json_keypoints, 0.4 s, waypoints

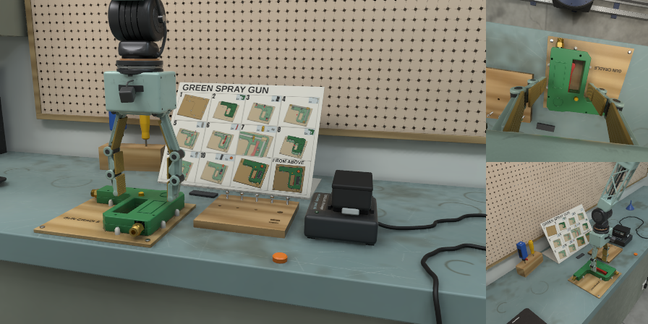R 739 31 73, 1 0 -100, 0 100 0, 110. Camera -65 -394 349, 94 25 -24, 26 -97 1
{"arm": {"points": [738.4, 31.0, 192.6, 739.0, -33.6, 72.4, 739.3, 96.2, 72.7]}}

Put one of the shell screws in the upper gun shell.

{"arm": {"points": [799.3, -23.8, 212.4, 799.1, -58.3, 92.4, 799.2, 10.6, 92.4]}}
